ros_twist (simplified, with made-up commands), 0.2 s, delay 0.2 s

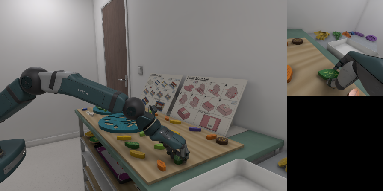R 786 -244 30, 32 27 -91, 64 -77 0, 19, tips 15 22 124, 15 68 126, 6 44 66. Base. Camera 548 -818 362, 20 96 -17, 98 -21 -3

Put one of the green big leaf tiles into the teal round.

twist: {linear: {x: -0.001, y: -0.005, z: 0.011}, angular: {x: 0.14, y: -0.27, z: -0.21}}
gripper: {position: 0.004}
thumb: {thumb_x: 0.000, thumb_y: 0.000, thumb_z: 0.000}
index: {index_x: 0.000, index_y: 0.000, index_z: 0.000}
middle: {middle_x: 0.000, middle_y: 0.000, middle_z: 0.000}
cmd_vel: {linear: {x: 0.000, y: 0.000}, angular: {z: 0.00}}
